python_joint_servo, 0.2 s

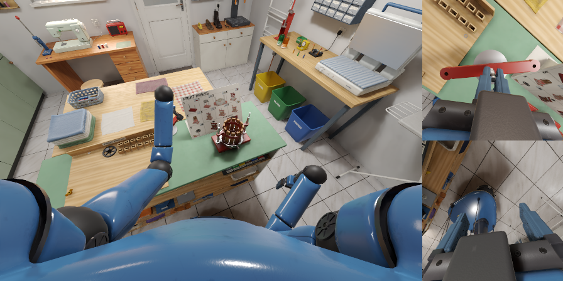R joints 40 -9 121 0 -112 -20, 301 -399 950, 0 0 -100, -34 -94 0, 94. L joints -2 32 93 -17 -113 43, 633 260 1111, 21 26 -94, 77 -64 -1, 11. Torso joints 790. Base. Camera 103 2 1703, 56 1 -83, 1 -100 0
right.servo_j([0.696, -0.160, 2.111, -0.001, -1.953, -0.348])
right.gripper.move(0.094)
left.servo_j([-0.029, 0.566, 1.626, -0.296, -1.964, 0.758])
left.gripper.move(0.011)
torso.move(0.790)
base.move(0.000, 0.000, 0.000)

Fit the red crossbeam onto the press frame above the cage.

right.servo_j([0.700, -0.162, 2.112, 0.001, -1.952, -0.351])
left.servo_j([-0.138, 0.617, 1.596, -0.295, -1.977, 0.744])
left.gripper.move(0.000)
